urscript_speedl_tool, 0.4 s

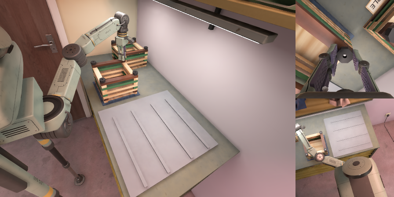R -136 485 929, 0 100 0, 34 0 94, 32. Base. Camera 674, 7 69 72, 100 -10 0

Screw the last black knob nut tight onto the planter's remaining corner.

speedl(in_tool([0.000, 0.001, -0.001, 0.00, 0.01, 1.54]), a=5)
rq_move(208)
set_base([0.000, 0.000, 0.000])
